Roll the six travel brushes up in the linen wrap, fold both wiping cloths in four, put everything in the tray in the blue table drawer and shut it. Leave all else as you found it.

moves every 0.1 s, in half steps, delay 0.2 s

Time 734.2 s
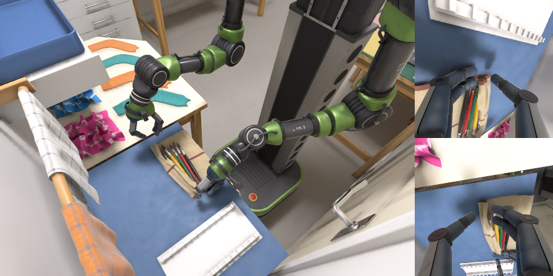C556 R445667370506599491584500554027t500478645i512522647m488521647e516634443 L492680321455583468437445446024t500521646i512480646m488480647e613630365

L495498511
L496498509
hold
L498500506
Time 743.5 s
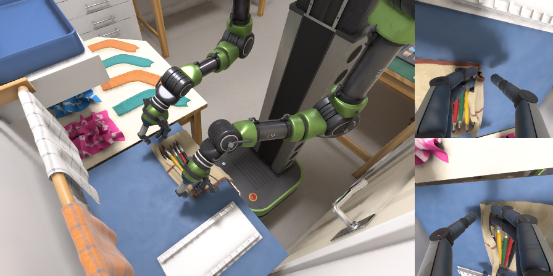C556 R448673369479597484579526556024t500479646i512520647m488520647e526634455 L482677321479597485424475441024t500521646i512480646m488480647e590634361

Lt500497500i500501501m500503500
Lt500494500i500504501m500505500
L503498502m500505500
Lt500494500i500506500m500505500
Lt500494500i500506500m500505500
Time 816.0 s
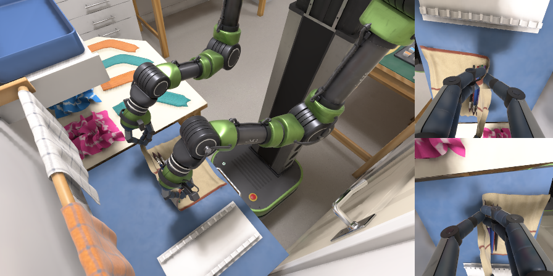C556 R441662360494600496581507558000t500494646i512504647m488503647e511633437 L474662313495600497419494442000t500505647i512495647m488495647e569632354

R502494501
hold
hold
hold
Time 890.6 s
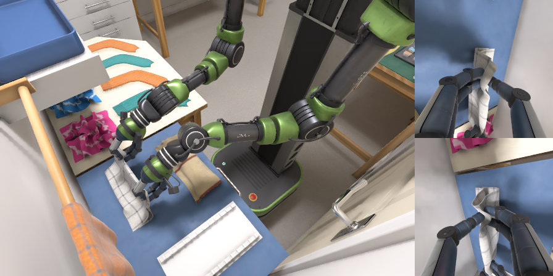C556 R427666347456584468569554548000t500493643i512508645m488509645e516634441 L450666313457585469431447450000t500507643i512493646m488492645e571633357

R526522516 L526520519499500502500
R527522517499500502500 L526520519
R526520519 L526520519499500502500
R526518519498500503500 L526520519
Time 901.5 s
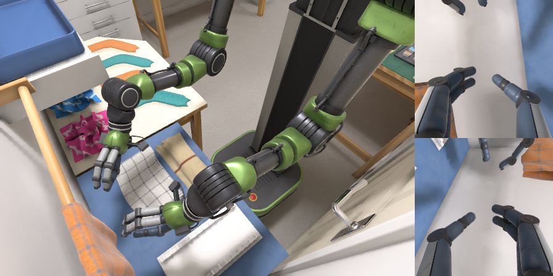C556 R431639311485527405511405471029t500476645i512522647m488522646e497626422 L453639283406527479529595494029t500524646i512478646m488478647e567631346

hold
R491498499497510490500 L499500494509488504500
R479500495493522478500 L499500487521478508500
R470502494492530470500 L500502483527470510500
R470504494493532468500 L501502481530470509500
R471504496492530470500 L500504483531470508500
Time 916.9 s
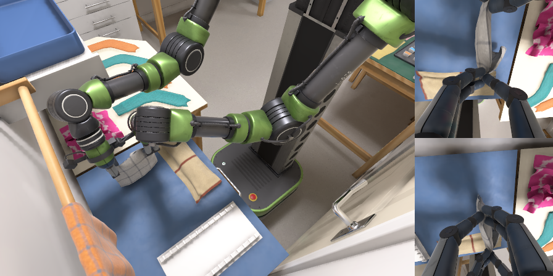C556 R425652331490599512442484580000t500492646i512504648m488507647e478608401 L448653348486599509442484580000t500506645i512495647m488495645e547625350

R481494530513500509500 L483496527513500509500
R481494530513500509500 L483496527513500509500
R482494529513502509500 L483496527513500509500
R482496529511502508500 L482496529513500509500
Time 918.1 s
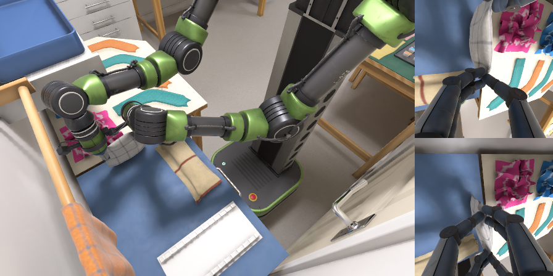C556 R414652347476592532447460575000t500493646i512504648m488507647e477608403 L437652364471591529447460574000t500505645i512494647m488497644e546624352

R487514522510500507500 L487516522508500506500
R495524511508500506500 L494522513507500505500
R503528500 L503528500505500503500
R509530491503500502500 L510530490
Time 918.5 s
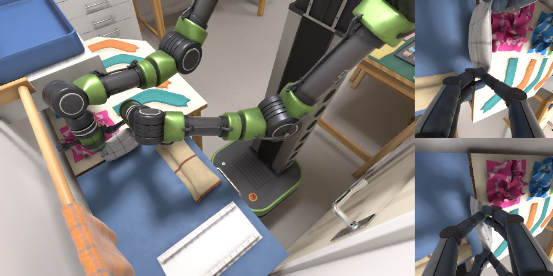C556 R411653351474589537448455573000t500493646i512504648m488507647e477609404 L434654368468589533448454572000t500505645i512494647m488497644e546624353

R512530486 L514532488
R514530483 L515530486500500503500
R516528482 L514530483
R516526482500500503500 L516528482
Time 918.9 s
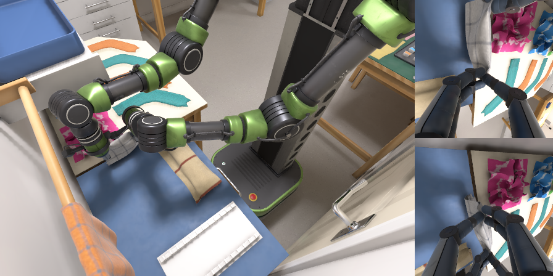C556 R411660350472588539449452571000t500493646i512504648m488507647e478609403 L435660367467587535449452571000t500505645i512494647m488497644e548625352

R516526482 L516526482
R516526482 L517526480502500501500
R516526482 L517526480
R517526480 L517526480
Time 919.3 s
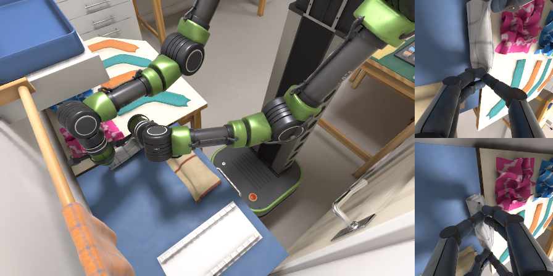C556 R414665346471587540450451571000t500493646i512504648m488507647e479608401 L437665364466587536449451571000t500505645i512494647m488497644e550626351

R517524480 L517526480
R517522480502500501500 L517524480
R517522480 L517524480
R518522478 L517524480
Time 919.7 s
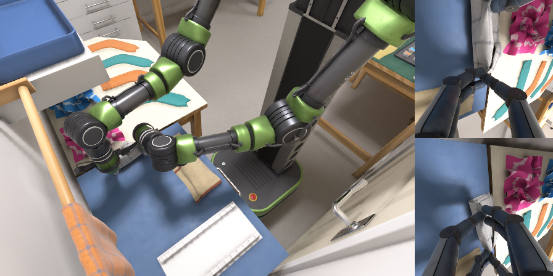C556 R416669343471587540450451571000t500493646i512505648m488507647e480607399 L440670360466587536450450571000t500505645i512494647m488497644e552627351

R518522478 L518524478
R518520478 L518522478
R518520478 L519522477
R519520480 L518520478
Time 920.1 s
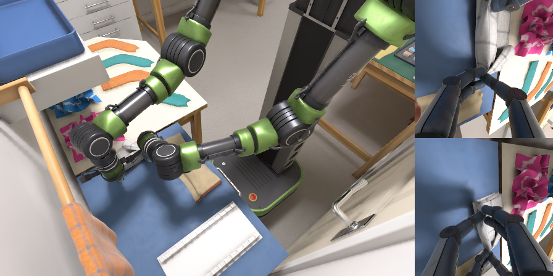C556 R419674339471587541450450571000t500493646i512505648m488507647e480605396 L443674356466587536450450571000t500505645i512494647m488497644e553627350

R518518481 L517518480
R513512485 L513512485
R510508490 L510510490
R506504495
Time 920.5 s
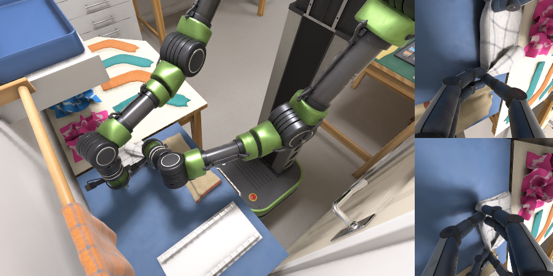C556 R422678334471587541450450571000t500493646i512505648m488507647e480601392 L446679352466586536450450570000t500505645i512494647m488497644e555628349

hold
hold
hold
hold
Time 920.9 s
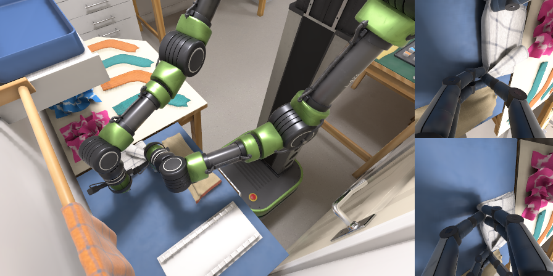C556 R423679333471587540450450571000t500493646i512505648m488507647e480600391 L447680351466587536450450571000t500505645i512494647m488497644e555628348

hold
R502498504
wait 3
R504498501 L504500498
R507498497 L506500495
R507500493 L509502491
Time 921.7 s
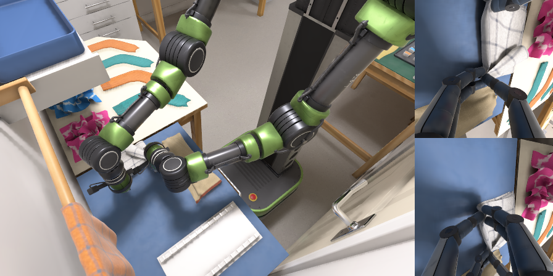C556 R423679333471587540450450571000t500493646i512505648m488507647e480601391 L447680351466587536449450571000t500505645i512494647m488497644e555628348

R507500493 L509502491
R506500495
hold
hold
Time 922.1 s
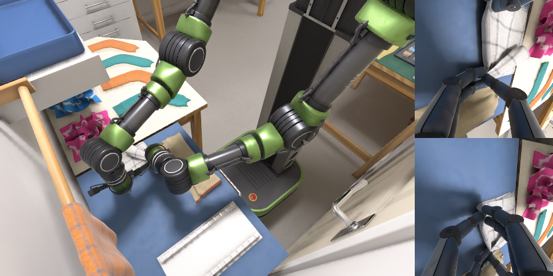C556 R424680332471587540450450571000t500493646i512505648m488507647e480600390 L448680349465587536449450571000t500505645i512494647m488497644e556628348

hold
Ri500488494m500489495 Lt500489494
Rt500508496i500494496m500495497 L502498501t500495497i500506497m500499500
Rt500495499i500507499m500506499 Lt500508500i500494499m500489502
Rt500486500i500515499m500513500 Lt500516501i500487499m500483502
Rt500484501i500516500m500514500 Lt500518501i500484499m500483502
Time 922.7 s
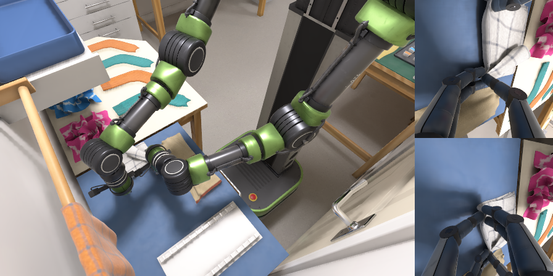C556 R424680332471587540450450571000t500493646i512505648m488507647e480599390 L448680349466587536449450571000t500505645i512494647m488497644e556628348

Rt500488500i500512500 Lt500512501i500488500
Rt500495500m500505500 Lt500505500m500495500
Rt500499500i500502500 Lt500501500m500499500
hold
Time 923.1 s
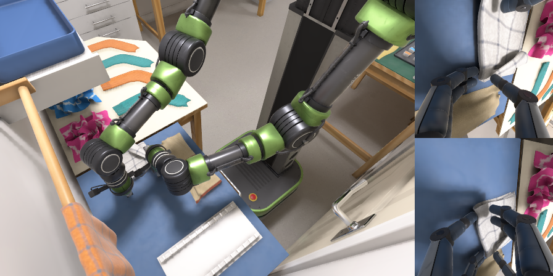C556 R424680332471587540450450571026t500478646i512520647m488521647e480599390 L448680349466587536449450571026t500522646i512480646m488479647e556628348

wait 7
R503494502498500499500 L503496500498500499500
R504490501495500497500 L506492499497500498500
R507484497492500494500 L507486497493500495500
R508480496489500492500 L508480496490500493500
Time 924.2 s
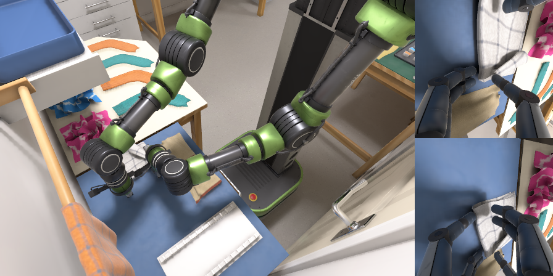C556 R424680332471587540450450571027t500477646i512521647m488521647e480599390 L448680349466587536449451571027t500523645i512478646m488479646e556628348

R506474495487500491500 L508476496485500490500
R506472495485500490500 L508474496484500488500
R505470496484500488500 L507472497484500488500
R506470499484500488500 L504470498484500488500
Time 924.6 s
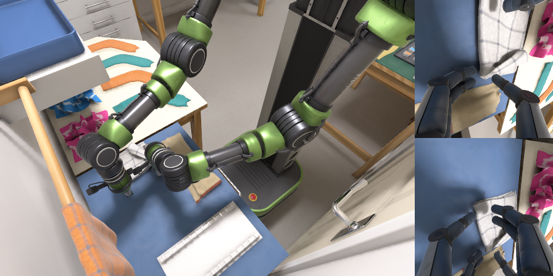C556 R425677330475590535448457574027t500477646i512521647m488521647e481602393 L449677348469590531448457573027t500523645i512478646m488479646e556628349

R503472502484500488500 L503470500484500488500
R503474502485500490500 L503472500485500490500
R502478501489500492500 L501478498489500492500
R502484501492500494500 L500484500492500494500
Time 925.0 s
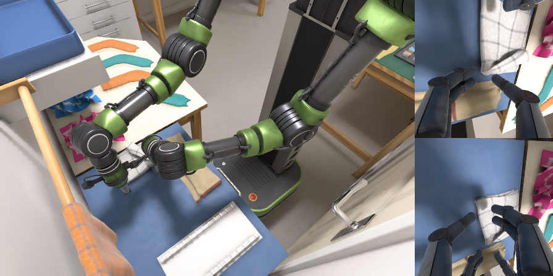C556 R426672330482595525445469577027t500477646i512521647m488521647e480606397 L450672347476595522445468577027t500523645i512478646m488479646e555628349

R502490501 L500490500
R502494501 L502494501
hold
hold
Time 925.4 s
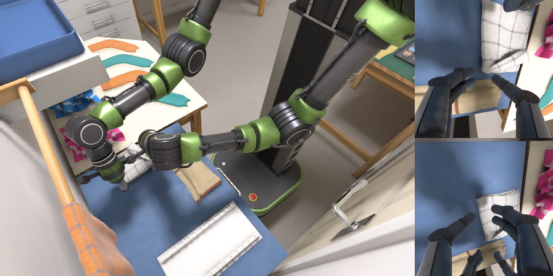C556 R426669329486597520444476579027t500477646i512521647m488521647e480607399 L450669347480597516443475579027t500523645i512478646m488479646e554627350

hold
R500500507t500505500i500496500m500495500 L508496496496502499500
R495502514i500495500 L515492489493506500500
R490504525502500501500t500506500i500495500m500495500 L527486480487510501500
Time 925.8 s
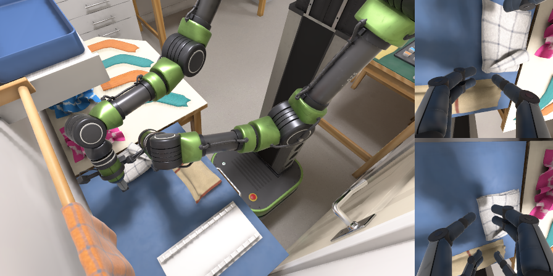C556 R426669329486597520444476579027t500477646i512521647m488521647e480607399 L450669347480597516443475579027t500523645i512478646m488479646e554628350

R485506531503500502500t500506500i500495500m500494500 L534482473483514503500
R482508539505500503500t500506500i500495500m500495500 L540478467479518502500
R480510542505500503500t500502500i500499500m500499500 L545478464477520501500
R480510545505500503500t500505498i500496499m500496499 L547476462476522503500
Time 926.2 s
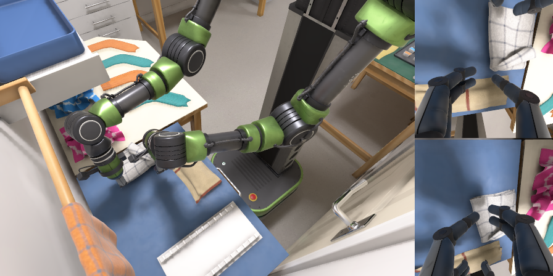C556 R424670333485597521444474579014t500485646i512515647m488515647e480608401 L455667342480598509449482584027t500523645i512478646m488479646e556628350

R481510543505500503500t500501500i500498500m500498500 L545476461476522503500
R484512540505500503500t500504499i500497499m500497499 L544476462476522503500
R489514536505500503500t500506498i500495498m500495498 L544474462476522503500
R494514533t500499500i500499500m500499500 L547472462475524504500
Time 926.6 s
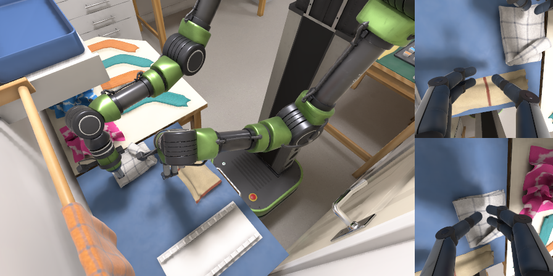C556 R420672342483596524445471578006t500489645i512512646m488511646e479611405 L464662334479598496463496593027t500523645i512478646m488479646e561630350

R496516529502500504500t500497501m500501501 L547472462477526505500
R500518527 L544472462477526505500
R501518526503500502500 L544472462477526505500
R501516526 L543472464478524507500
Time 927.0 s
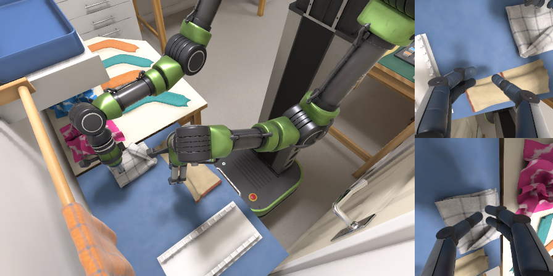C556 R418675347481595525445468577005t500489645i512511646m488510646e480613407 L471658328474596486476507597027t500523645i512478646m488479646e564631351

R501516523503500502500 L539474466479524505500
R502512518 L531480473482518504500
R501508513 L523484482488514504500
R501504508 L514490490
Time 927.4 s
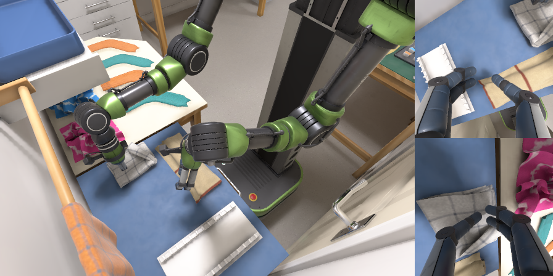C556 R418678351480594527446466577006t500488645i512511646m488511647e482615410 L478653321468592478490520598027t500523645i512478646m488479646e569632351

hold
hold
hold
R505498503
R508498506
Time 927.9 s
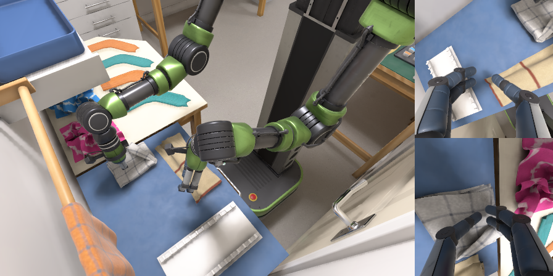C556 R418679352480594527446466577006t500488645i512511646m488511647e482616411 L480652319466591476494524597027t500523645i512478646m488479646e570632352

R513498509
R518498513
R520498517
R520498517
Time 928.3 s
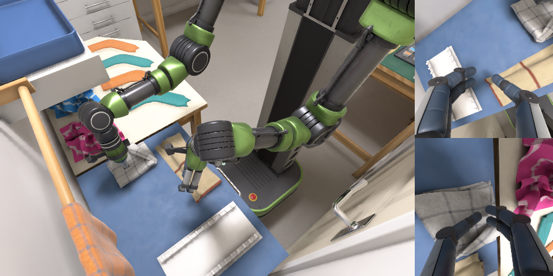C556 R420679354480594527446466577006t500488645i512511646m488511647e484617412 L480652319466591476494523597027t500523645i512478646m488479646e570632352

R522498518
R523500516
R523500516
R521498515
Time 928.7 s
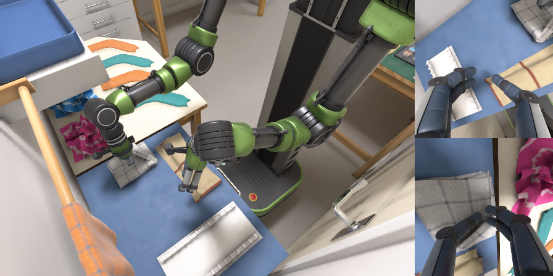C556 R423679356480594527446466577006t500488645i512511646m488511647e486620415 L480652319466591476494523597027t500523645i512478646m488479646e570632352

R522498518
R522498518
R522498518
R521498515
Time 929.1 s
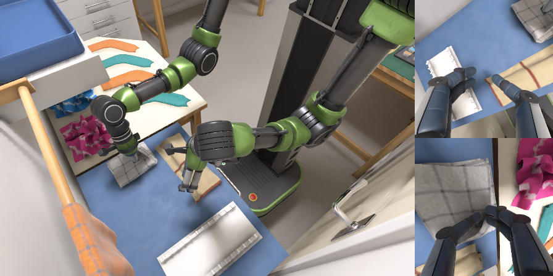C556 R427679359480594527446466577006t500488645i512511646m488511647e491623419 L480652319466591476494523597027t500523645i512478646m488479646e570632352

R523496516
R522494518
R522494518
R520494517
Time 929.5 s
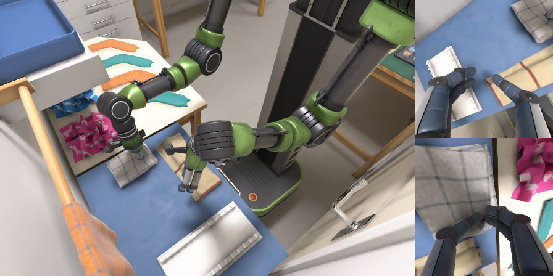C556 R431679362480594527446466577006t500488645i512511646m488511647e493625421 L480652319466591476494523597027t500523645i512478646m488479646e570632352

R521490515
R521488515
R521488512
R520488509
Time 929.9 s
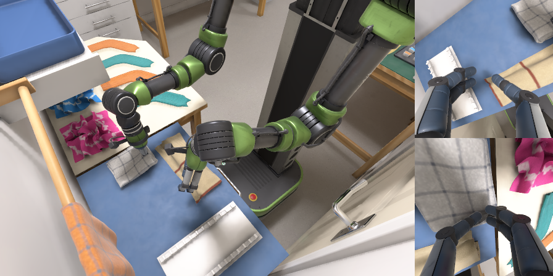C556 R434677365480594527446466577006t500488645i512511646m488511647e496627424 L480652319466591476494523597027t500523645i512478646m488479646e570632352

R521486508
R520482507498500499500
R518480503497500498500
R516480499495500497500
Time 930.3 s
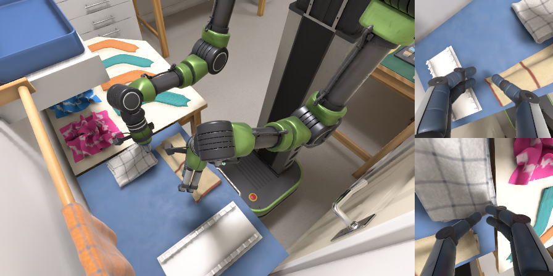C556 R438675366480594527446466577006t500488645i512511646m488511647e499628426 L480652319466591476494523597027t500523645i512478646m488479646e570632352

R515480496496500495500
R515478493495500497500
R514478490493500495500
R513478492493500495500
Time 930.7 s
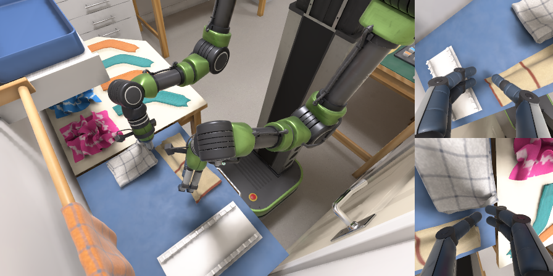C556 R440672366482595524445470578006t500488645i512511646m488511647e500629427 L480652319466591476494523597027t500523645i512478646m488479646e570632352

R513478492493500495500
R512480494495500497500
R511484495
R508488496497500498500
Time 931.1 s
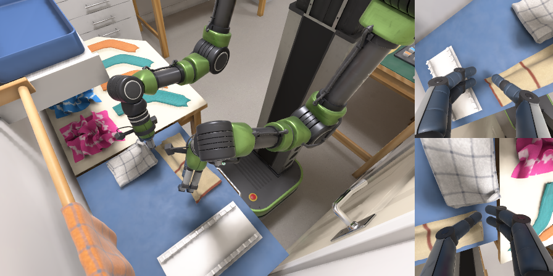C556 R443668364485597520444474579006t500488645i512511646m488511647e500629427 L480652319466591476494523597027t500523645i512478646m488479646e570632352

hold
hold
hold
R497500500502500501500t500504500i500497500m500496500
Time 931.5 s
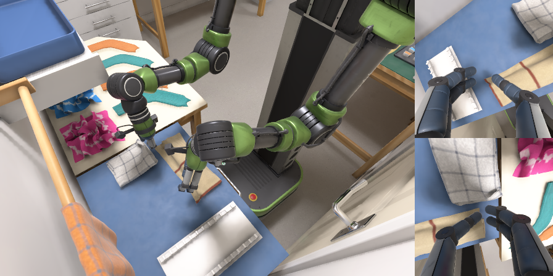C556 R444666363486597519444476579006t500488645i512511646m488511647e500629427 L480652319466591476494523597027t500523645i512478646m488479646e570632352

R493500500t500505500i500496500m500495500
R486502500503500502500t500505500i500496500m500495500
R478504499505500503500t500504500i500496500m500495500
R474504499507500505500t500502499i500499500m500498499
R472504497507500505500t500506497i500496498m500495497
